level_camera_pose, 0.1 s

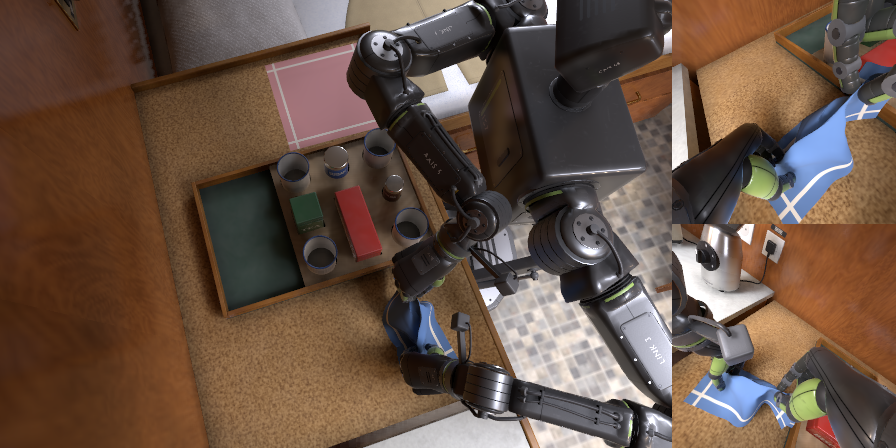R 147 835 144, 7 99 -14, -91 1 -41, 0, tips 15 40 123, 16 55 124, 7 45 63, -10 43 56, -22 42 51. L 175 951 53, 22 91 35, 95 -28 13, 1, tips 15 -34 124, 16 -58 126, 6 -43 74, -10 -40 66, -22 -39 60. Base. Camera 969, 0 95 32, 100 0 0
R537709286507599486409501459000t500500500i500500500m500500500r500500500l500500500 L544738263522591535595472513001t500500500i500500500m500500500r500500500l500500500 B500500500

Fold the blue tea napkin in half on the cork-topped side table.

Rt500504499i500495498l501500501 L543738263522591535595472513000t500496500i500506500m500499500r499500500l501500500
